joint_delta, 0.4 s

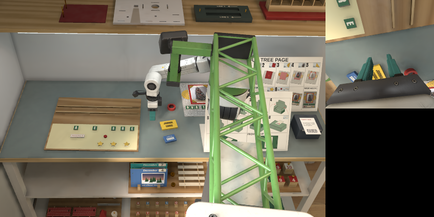R joints 5 79 -113 88 -101 68 -10, 680 301 853, 0 -1 -100, 99 12 0, 40. Torso joints 496. Base. Camera -689 161 2225, 72 5 -69, 10 -99 3

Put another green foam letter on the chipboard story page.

R330476542405511522582500 B500500500
